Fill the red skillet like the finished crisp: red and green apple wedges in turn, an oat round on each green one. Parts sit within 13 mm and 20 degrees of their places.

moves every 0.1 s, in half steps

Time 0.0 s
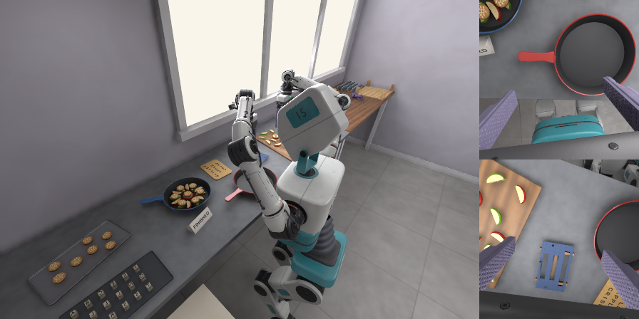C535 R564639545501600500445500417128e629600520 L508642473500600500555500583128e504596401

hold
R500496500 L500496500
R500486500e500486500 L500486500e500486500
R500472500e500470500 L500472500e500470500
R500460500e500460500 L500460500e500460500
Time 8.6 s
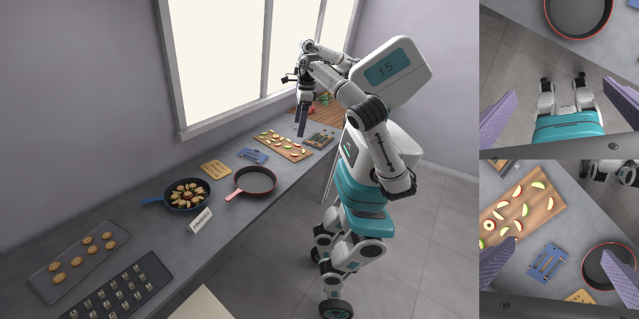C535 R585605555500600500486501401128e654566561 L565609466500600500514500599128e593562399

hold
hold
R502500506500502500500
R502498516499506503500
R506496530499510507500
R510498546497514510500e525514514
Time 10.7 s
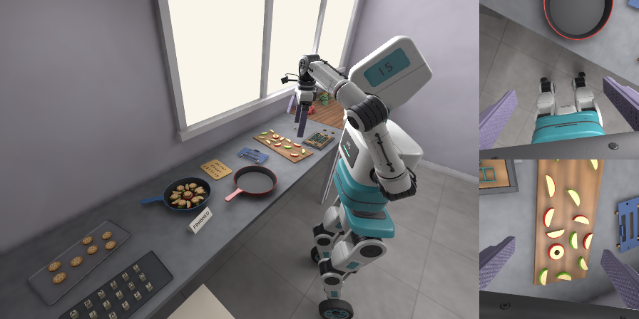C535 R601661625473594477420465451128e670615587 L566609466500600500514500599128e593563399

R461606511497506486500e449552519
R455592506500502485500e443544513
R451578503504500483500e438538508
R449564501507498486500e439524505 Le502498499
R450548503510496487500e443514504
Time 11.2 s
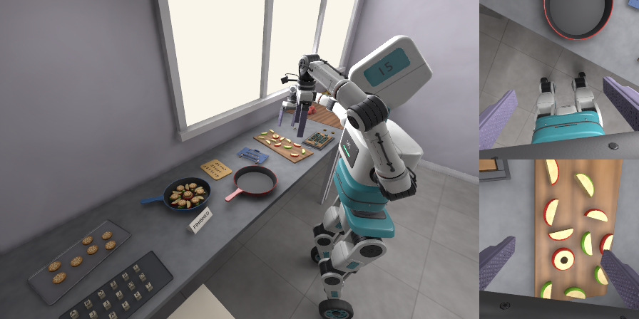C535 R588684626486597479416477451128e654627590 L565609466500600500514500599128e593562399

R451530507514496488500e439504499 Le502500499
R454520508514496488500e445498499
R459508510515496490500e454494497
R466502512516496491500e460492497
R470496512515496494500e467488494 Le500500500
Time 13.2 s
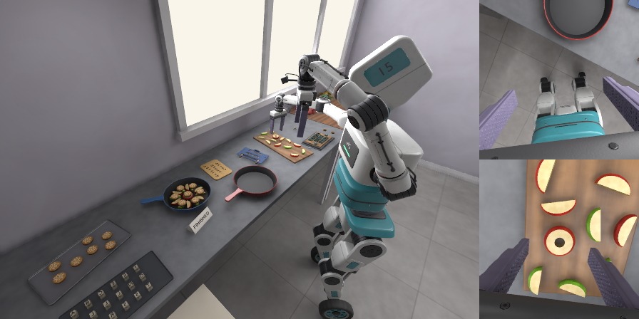C535 R574698631500600500417499445088e635628588 L565609466500600500514500599128e593562399

hold
hold
hold
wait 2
R500510500
R500524500
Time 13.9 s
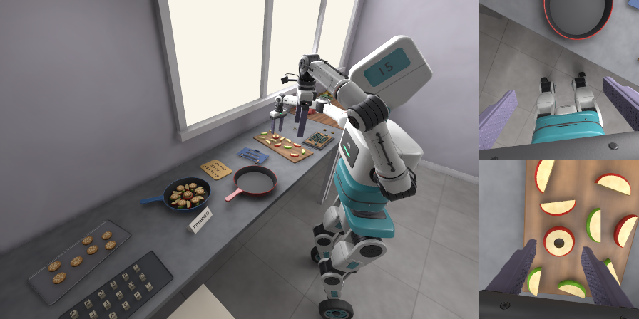C535 R574699631499600500417499445067e635628588 L565609466500600500514500599128e593562399

R500536500
R500538500
R500534500
R500526500
R500518500
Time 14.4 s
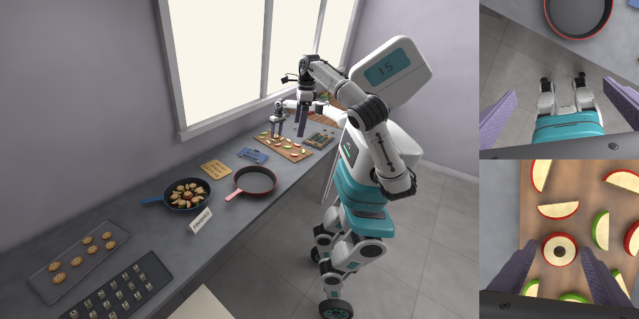C535 R574708631499600500417499445067e634631587 L565609466500600500514500599128e593562399

R500512500
R500506500
hold
R500500500500500500483
hold
hold
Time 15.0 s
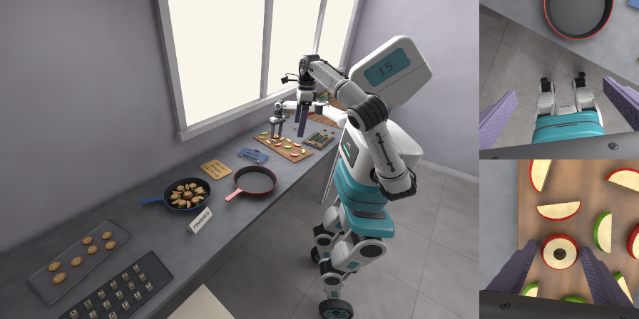C535 R574710631499600500417499445067e634632587 L565609466500600500514500599128e593562399

hold
hold
hold
R500498500500500500496
R500494500
R500486500
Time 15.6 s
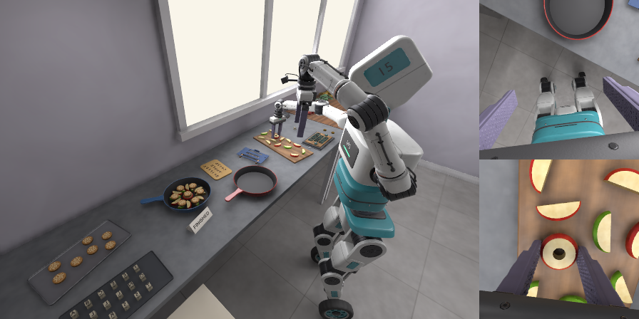C535 R574709631499600500417499445053e634632587 L565609466500600500514500599128e593562399

R500474500
R500464500
R500462500
R500466500
R500480500
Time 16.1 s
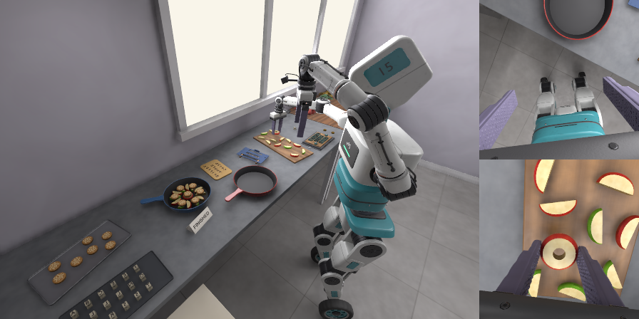C535 R574700631499600500417499445053e635629587 L565609466500600500514500599128e593562399

R500494500
hold
hold
R496490491 L501500487
R490480476 L503500471
R481478449 L506500450
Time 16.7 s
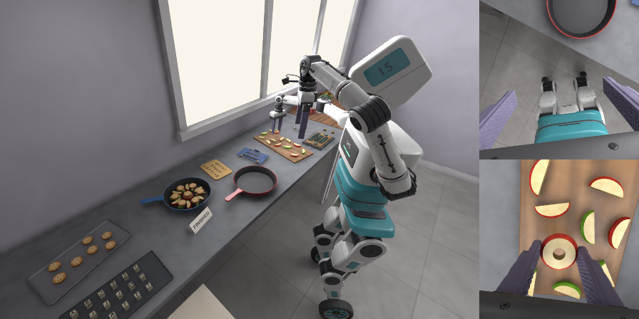C535 R572697627499600500417499445053e636628588 L566609461500600500514500599128e593562396

R472484421 L509498432
R460490397 L509498416
R455494384497498499500e493494499 L510500407e516504412
R455498378e481494497 L510500403e520506412
R454500376e474498493 L511500405e520512416
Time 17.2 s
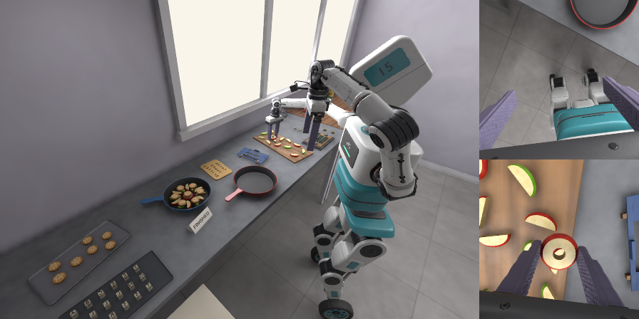C535 R561695597500600500417500444053e636627588 L569609437500600501514499599128e597563372

R454502376498498501500 L510500414
R453500379 L508500425
R453500379498498501500 L506500446
R453500379 L503500466
R453500379500498500500 L502500484
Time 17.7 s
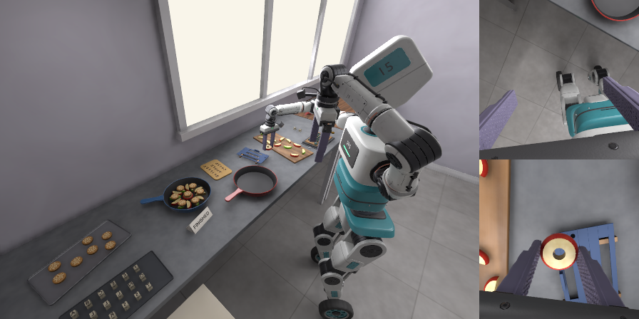C535 R548695563500600500418500443053e623628584 L571609421500600501514499599128e600567357

R453500379e425496466 L500500496
R453500379497498499500 Le503496503
R453498379
R453500379498498501500
R453502379
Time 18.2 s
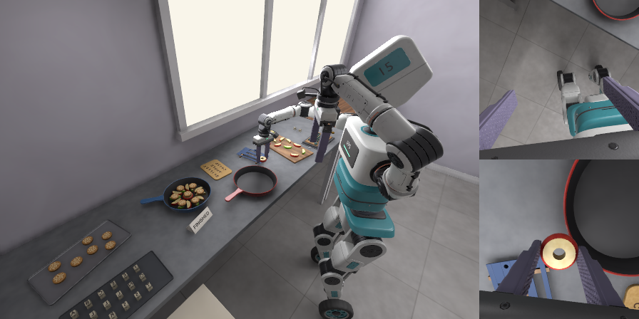C535 R536696528500600500419500441053e601627570 L571609421500600500514500599128e601567357

R453502379501498502500
R454506383
R459518394
R466534410498498501500
R477548438
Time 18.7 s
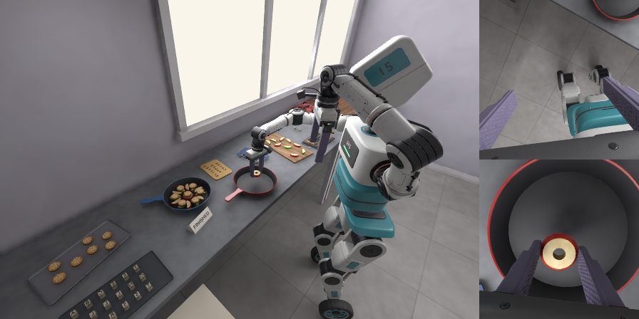C535 R525701499501600500420501440053e584630547 L571609421500600500514500599128e601567357

R486556467
R494548490
R499536498
R500524500
R500516500500500500510
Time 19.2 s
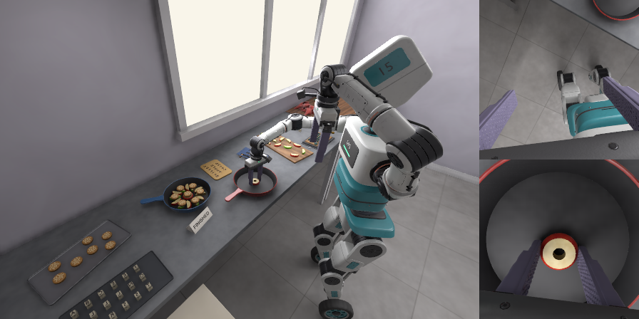C535 R524712496500600500420500440053e582636543 L571609421500600500514500599128e601567357

R500508500500500500507
hold
hold
hold
hold
R500484500
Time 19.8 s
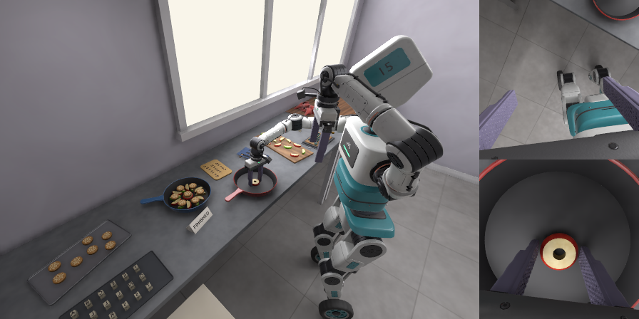C535 R524712496500600500420500440060e582636542 L571609421500600500514500599128e601567357

R501468502
R507450508
R518438517500496500477
R538442534500490500500
R559456554500486500500
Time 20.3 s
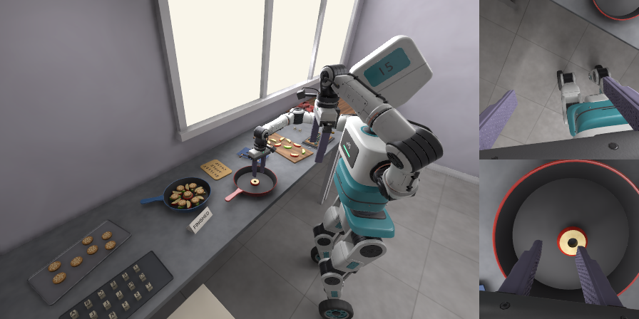C535 R530698502499600500423499436040e585630550 L571609421500600500514500599128e601567357

R577474572500482500500
R590488582499478498500
R596498586501472497500
R596502588501468497500
R596502588501468497500
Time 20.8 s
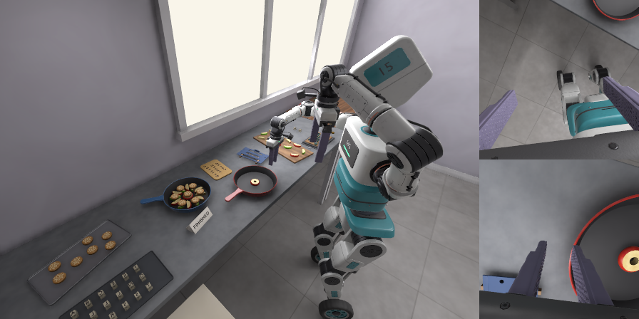C535 R554695526499600500441499419037e607628575 L571609421500600500514500599128e601567357

R595502589499468498500
R595502589499468498500
R596502588501468497500
R596502586501470497500
R592504583501474497500
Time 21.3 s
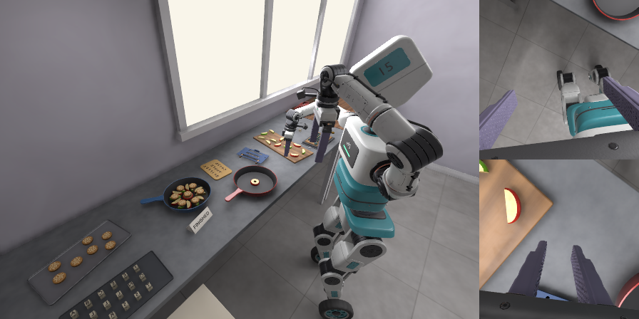C535 R580695550499600499468499405037e642627589 L571609421500600500514500599128e601567357

R580506575501480497500
R567510563501484497500
R546514544501490497500
R526514526502494499500
R512510513
